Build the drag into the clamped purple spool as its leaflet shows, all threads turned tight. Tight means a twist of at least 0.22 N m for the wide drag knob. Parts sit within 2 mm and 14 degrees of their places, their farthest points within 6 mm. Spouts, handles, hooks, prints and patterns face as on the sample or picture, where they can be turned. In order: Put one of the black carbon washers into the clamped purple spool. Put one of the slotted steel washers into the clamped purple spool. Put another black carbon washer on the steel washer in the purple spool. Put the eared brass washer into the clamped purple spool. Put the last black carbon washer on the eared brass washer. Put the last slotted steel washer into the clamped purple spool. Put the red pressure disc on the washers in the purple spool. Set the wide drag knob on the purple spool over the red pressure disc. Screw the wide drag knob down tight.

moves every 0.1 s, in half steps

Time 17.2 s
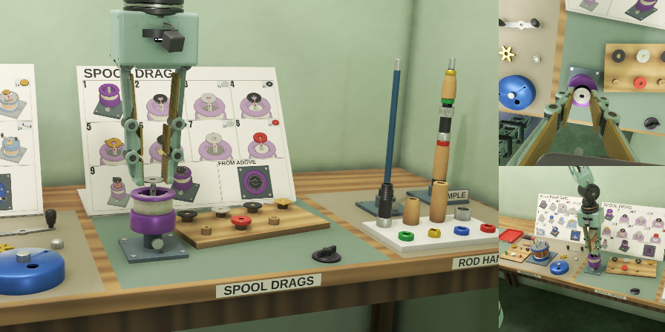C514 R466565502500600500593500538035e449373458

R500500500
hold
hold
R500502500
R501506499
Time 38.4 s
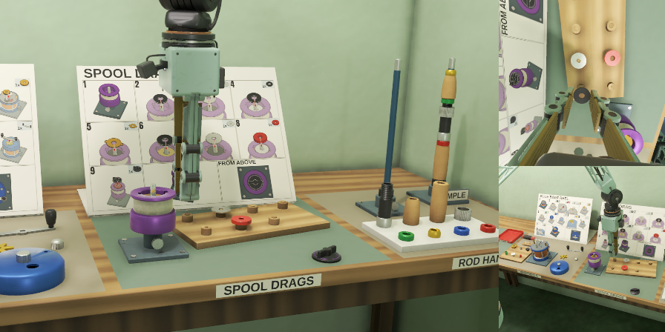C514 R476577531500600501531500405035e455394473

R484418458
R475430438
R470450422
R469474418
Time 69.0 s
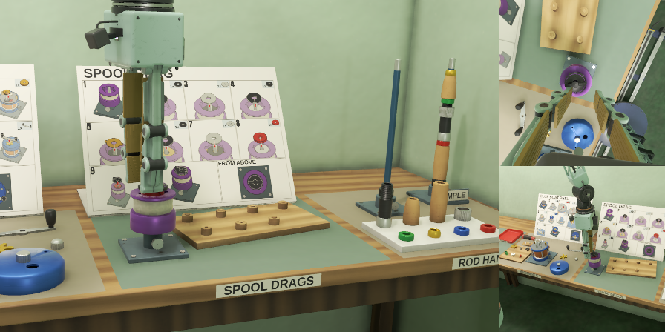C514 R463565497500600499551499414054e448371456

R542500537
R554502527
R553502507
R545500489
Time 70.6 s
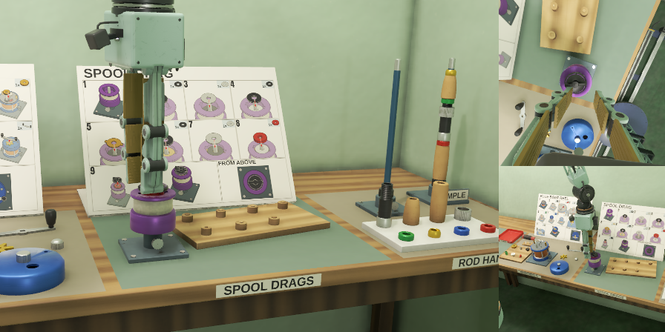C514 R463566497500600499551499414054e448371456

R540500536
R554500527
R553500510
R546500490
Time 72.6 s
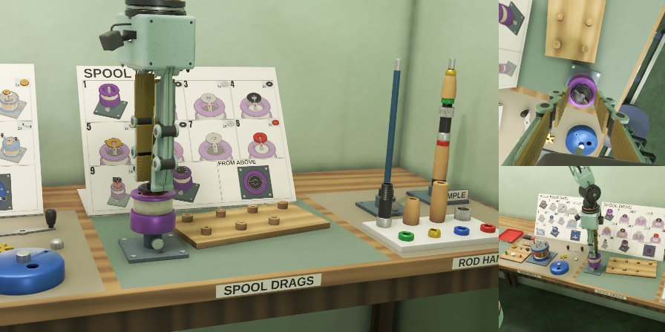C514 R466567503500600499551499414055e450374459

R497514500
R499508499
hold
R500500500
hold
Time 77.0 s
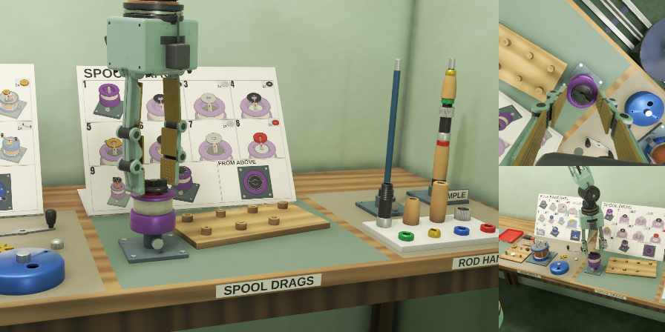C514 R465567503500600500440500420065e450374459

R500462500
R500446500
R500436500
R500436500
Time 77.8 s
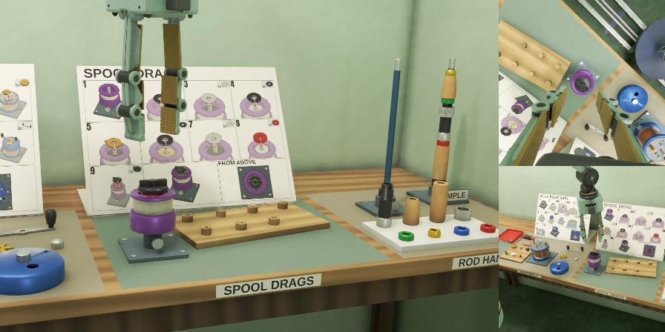C514 R465546503500600501441501420065e445360446

R500492500
hold
hold
hold
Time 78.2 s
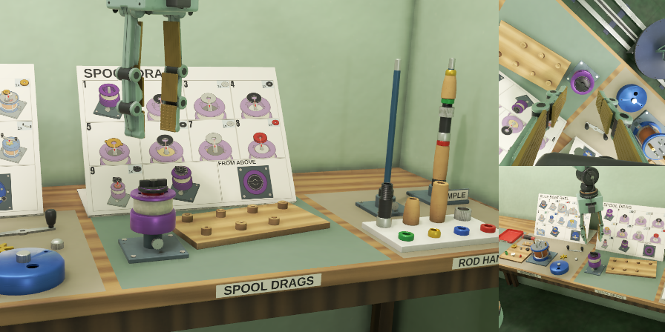C514 R465546503500600500441500420065e445360445

hold
hold
hold
hold
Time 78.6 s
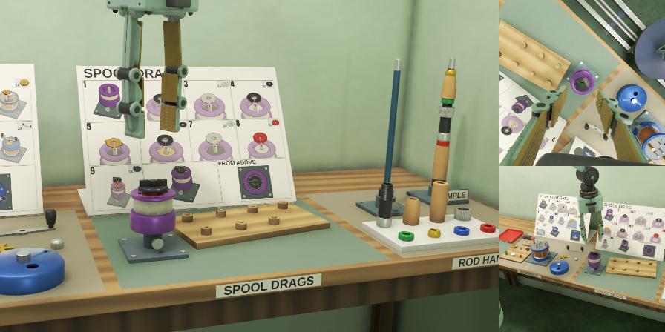C514 R465546503500600500441500420065e445360445

hold
hold
hold
hold
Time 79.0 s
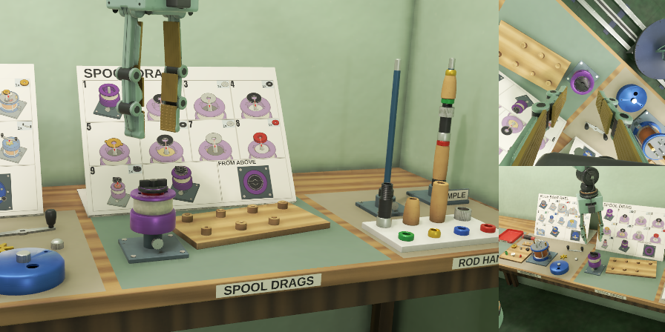C514 R465546503500600500441500420065e445360445

done
